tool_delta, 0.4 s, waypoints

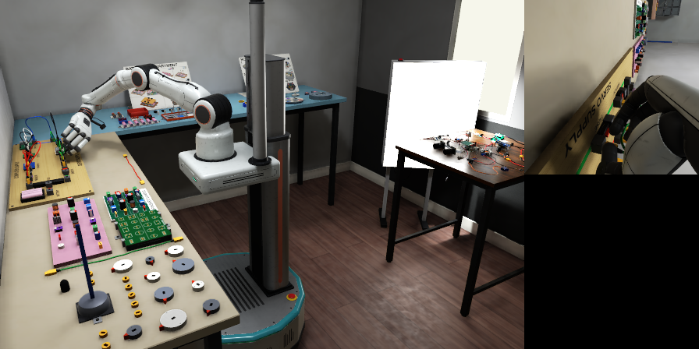R -877 623 1752, -62 62 -48, 61 0 -79, 4, tips 25 48 155, 26 85 156, 9 61 105, -14 57 94, -30 56 85. Base. Camera 1516, -1 39 92, 100 2 0

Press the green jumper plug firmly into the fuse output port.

R471498513501500500500t500500500i500500500m499500500r500500500l501500500 B500500500
